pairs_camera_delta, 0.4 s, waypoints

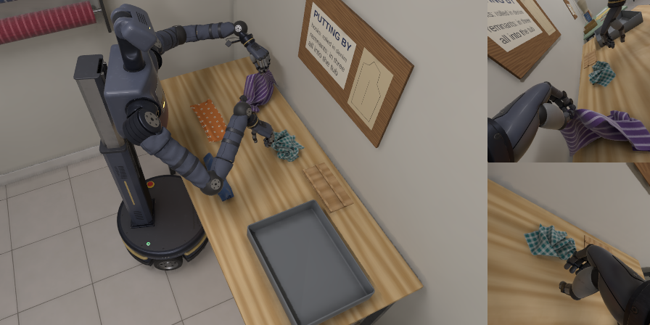R 75 -97 1708, -11 62 78, 99 -3 17, 26, tips 15 26 125, 21 68 125, 4 67 125, -13 68 122, -28 69 109. L 82 -442 1888, 21 75 63, -67 -36 65, 0, tips 15 -46 122, 23 -57 125, 4 -55 124, -12 -51 122, -27 -53 109. Base. Camera 1414, 1 -61 -79

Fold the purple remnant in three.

R: position x=+0 y=+0 z=+0 grip=+1 thumb thumb_x=+0 thumb_y=+0 thumb_z=+0 index index_x=+0 index_y=+0 index_z=+0 middle middle_x=+0 middle_y=+0 middle_z=+0 ring ring_x=+0 ring_y=+0 ring_z=+0 little little_x=+0 little_y=+0 little_z=+0 | L: position x=-17 y=-25 z=-76 rotation rx=-6.0 ry=+1.3 rz=-10.7 thumb thumb_x=+4 thumb_y=-27 thumb_z=-15 index index_x=-4 index_y=+19 index_z=-8 middle middle_x=+0 middle_y=+6 middle_z=-3 ring ring_x=+0 ring_y=+0 ring_z=+0 little little_x=+0 little_y=+0 little_z=+0 | base forward=+0 left=+0 turn_left=+0.0
